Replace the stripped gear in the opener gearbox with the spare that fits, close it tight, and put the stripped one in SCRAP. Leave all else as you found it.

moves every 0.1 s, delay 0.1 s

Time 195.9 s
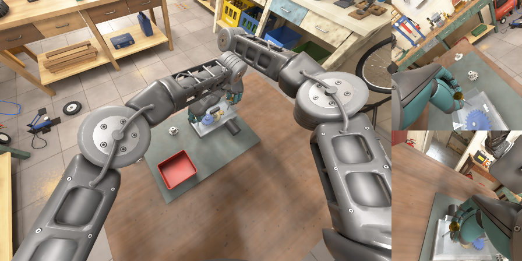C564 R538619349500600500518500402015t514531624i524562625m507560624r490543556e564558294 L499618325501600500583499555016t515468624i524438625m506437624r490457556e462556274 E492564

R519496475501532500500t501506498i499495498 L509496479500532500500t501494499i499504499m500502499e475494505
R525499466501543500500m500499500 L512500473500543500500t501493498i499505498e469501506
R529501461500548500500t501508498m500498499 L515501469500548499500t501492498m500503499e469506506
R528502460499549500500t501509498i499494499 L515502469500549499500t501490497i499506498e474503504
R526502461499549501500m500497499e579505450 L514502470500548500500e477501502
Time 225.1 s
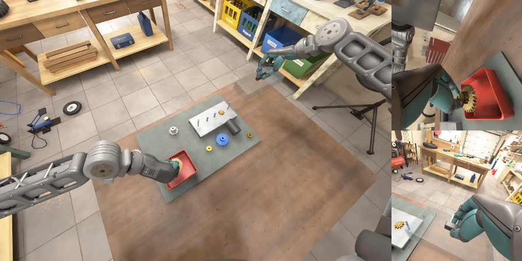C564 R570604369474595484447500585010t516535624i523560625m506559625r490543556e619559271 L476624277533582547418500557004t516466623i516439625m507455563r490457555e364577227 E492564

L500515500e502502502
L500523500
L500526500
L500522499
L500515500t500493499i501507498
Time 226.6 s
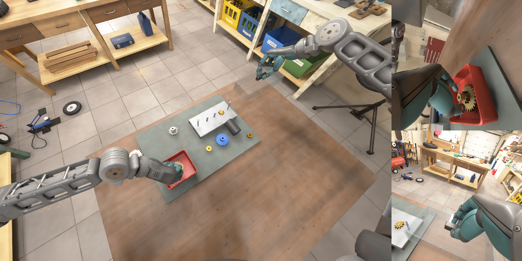C564 R570604369474595484447500585010t515535624i523560625m506560625r490543556e619559271 L476637277533582547418500557020t515477624i515428625m507457571r490460563e365581228 E492564

hold
L500494500r500500501
L499486499
L498476499
L494471500499498500500
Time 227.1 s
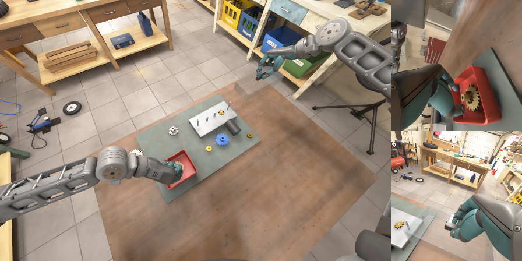C564 R570604369474595484447500585010t515535624i523560625m506560625r490543556e619559271 L476633276533582547418500557020t515478624i515428625m507457574r490460566e365580227 E492564

L483476504497491501500
L469486509494483501500
L457495513493476501500
L450501516493472501500
L448504517495470502500
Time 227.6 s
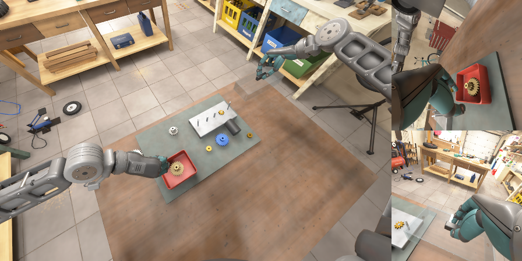C564 R570604369474595484447500585010t515535624i523560625m506560625r490543556e619559271 L461624280519586548406502533020t515478624i515428625m507457574r490460566e360575216 E492564

L447505518497469502500
L447504518499469502500
L450505517500471502500
L463509512501478502500
L478513508501486501500
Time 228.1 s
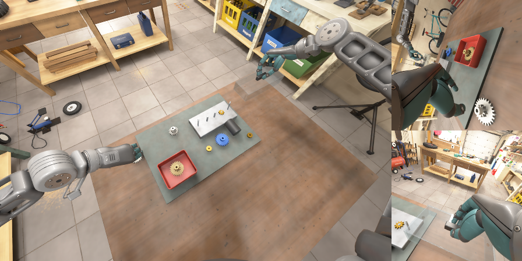C564 R570604369474595484447500585010t515535624i523560625m506560625r490543556e619559271 L433627289491588547402500480020t515478624i515428625m507457574r490460566e358571197 E492564

Rt501511496 L490509504
hold
hold
hold
L500507499500499500500
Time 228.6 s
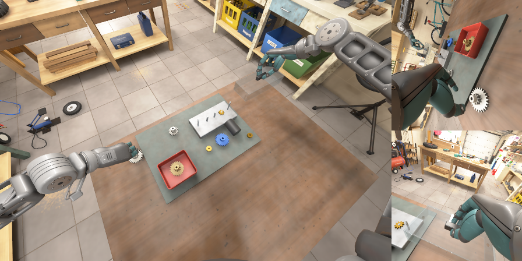C564 R570604369474595484447500585010t515535624i523560625m506560625r490543556e619559271 L429630290486588546404500472020t515478624i515428625m507457574r490460566e358570194 E492564

L500515499
L500521499500500500500
L500522500
L500519500
L500514500
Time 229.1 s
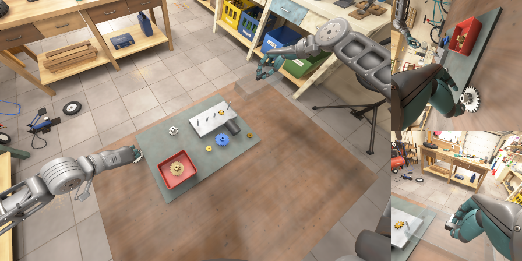C564 R570604369474595484447500585010t515535624i523560625m506560625r490543556e619559271 L429639290486588546404500472020t515478624i515428625m507457574r490460566e358572195 E492564

L500508500
hold
hold
Lt500496500i500505500
Lt499490501i500511501
Lt499496501i500506501
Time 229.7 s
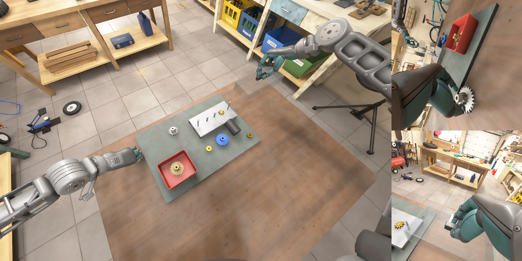C564 R570604369474595484447500585010t515535624i523560625m506560625r490543556e619559271 L429642290486588546404500472019t515477624i515429625m507457574r490460566e358573196 E492564

Lt500495499i500505499m500500499r500500499
Lt500496500i500503500m499499500r500501500
Lt501497499i501506499r500500499
Lt501494499i502509498m500500498r500500498
Lt500499500i500501500m500500501r500500501
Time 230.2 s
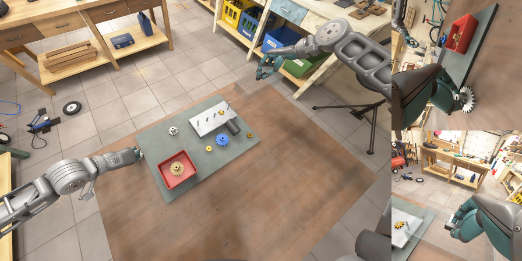C564 R570604369474595484447500585010t515535624i523560625m506560625r490543556e619559271 L429641290486588546404500472006t515468624i515438626m506456574r490460566e358573196 E492564

Lt499500500i499500500m500500501r500500501
Lt500496499i500505499m500500501
Lt501492498i501510497m500500497r500500497
Lt501494498i501507498
Lt501494499i501505499m500500497r500500497
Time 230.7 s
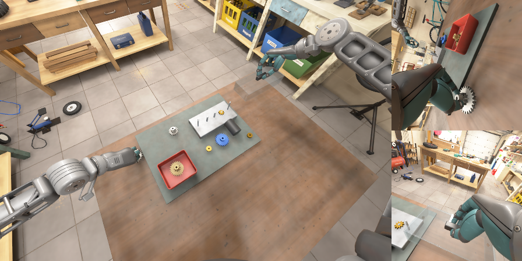C564 R570604369474595484447500585010t515535624i523560625m506560625r490543556e619559271 L429641290486588546404500472005t515469624i516441625m506456573r490460565e358573196 E492564

L500499501t500496499i500503499m500500497r500500497
L500493501t500497499i500502499m500500497r500499498
L500485501m500500499
L500473500t500498500i500502500r500499501
L501464501t501496499i501503499m500500501r500500502
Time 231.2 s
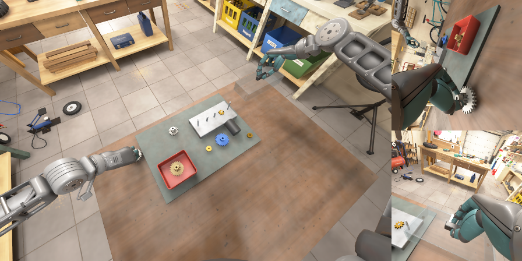C564 R570604369474595484447500585010t515535624i523560625m506560625r490543556e619559271 L429639290486588546404500472006t515469624i516441625m506456569r490459561e358572195 E492564

L508458504t501494499i501506499r500500501
L516457509t501495499i501504499m500500499r500500499
L526458514t500496499i500503499e500498532
L535462518500499500500t500497499e502497546
L543472522500496500500t500498499i500502499m500500501r500500501e508497559
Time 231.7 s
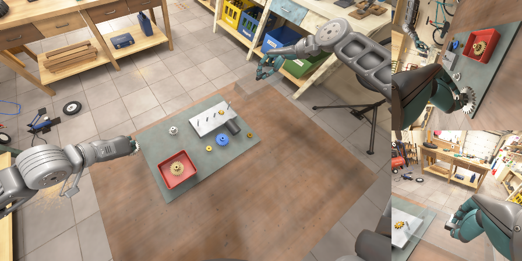C564 R570604369474595484447500585010t515535624i523560625m506560625r490543556e619559271 L435618293486588546404500472005t515468624i516441626m506456569r490459561e358570200 E492564

L548484525499493500500t501498500
L552493527499490499500m500500502r500500502
L554499528499488499500t501495499i501504499
L554501528499487499500t500496499i500503499r500501500
L554501528500487499500t500497499r500500499e546499565
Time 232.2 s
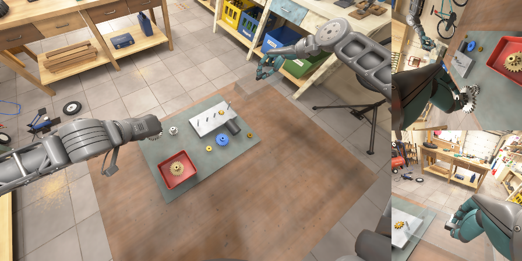C564 R570604369474595484447500585010t515535624i523560625m506560625r490543556e619559271 L460610306480588542409499459006t515469625i516441625m506456571r490459563e367570235 E492564

L555501528500487500500i500502500
L555501528500487500500t500498500r500500501
L555501528500487500500
L554501528501488500500
L554501528501488500500i500502499m500500501e566497533
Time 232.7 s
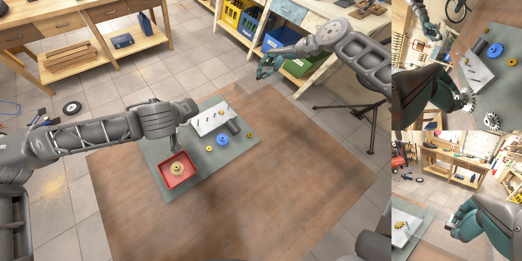C564 R570604369474595484447500585010t515535624i523560625m506560625r490543556e619559271 L487610321471589535421499438006t515469625i516440626m506456571r490459563e395570265 E492564

L554502528501488501500t500498499e566497526
L552504527502488501500r500500501e568498520
L548508525502490501500i500501500e563501513
L534516518501494500500
R500499500500500501500 L519522511m500500501
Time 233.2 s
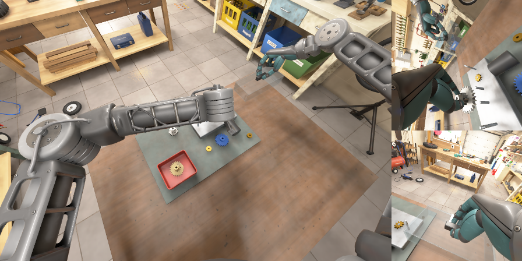C564 R570604369474595484447500585010t515535624i523560625m506560625r490543556e619559271 L514612335462588530436499423006t515469624i516440626m506456572r490459564e429569278 E492564

L506517505500499500500
Lt500499500
hold
hold
L501503499502503501500
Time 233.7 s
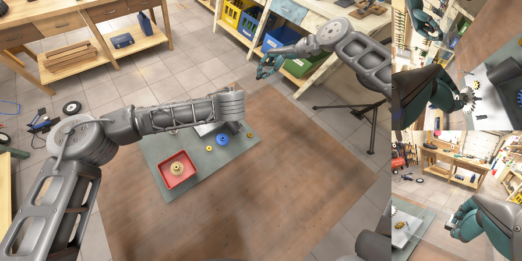C564 R570603369473595484447500585010t515535624i523560625m506560625r490543556e619559271 L519617337461588529439499421006t515469624i515440626m506456572r490459564e436572278 E492564

L502506498504504502500
L502508498503504502500
L501507499502502501500
L500507500501501500500
L500506500
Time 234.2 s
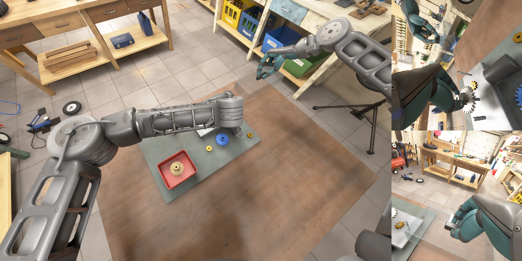C564 R571603369473595484447500585010t515535624i523560625m506560625r490543556e619559271 L520620337461585535435501424006t515469624i515440626m506456573r490459564e435573278 E492564

L500504500
hold
hold
hold
L500503500
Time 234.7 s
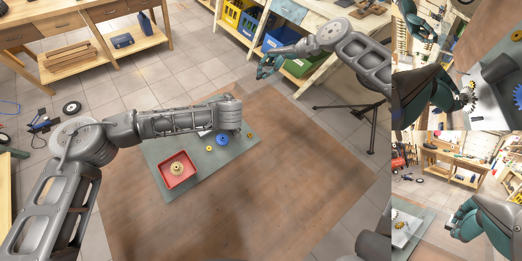C564 R570603369473595484447500585010t515535624i523560625m506560625r490543556e619559271 L520622337461585535435501424006t515469624i515440626m506456573r490459564e435574278 E492564

L500507500
L500511500
L500512500
L500511500
L500510500
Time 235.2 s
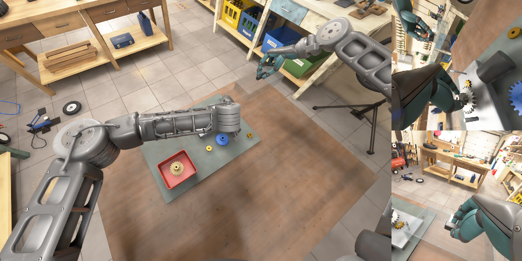C564 R570603369473595484447500585010t515535624i523560625m506560625r490543556e619559271 L520626337461585535435501424006t515469624i515440626m506456573r490459564e435576278 E492564

L500508500
L500506500
L500503501e501499500
Le501498500
L500500500500499500500
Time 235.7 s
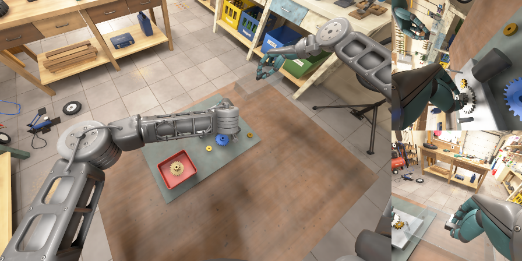C564 R570604369473595484447500585010t515535624i523560625m506560625r490543556e619559271 L520630337461585535435501424006t515469624i515440626m506456573r490459564e435578278 E492564

R500500500
hold
Rt500510497m500494497
Lt500499500i500501500
Lt500501500i500499500
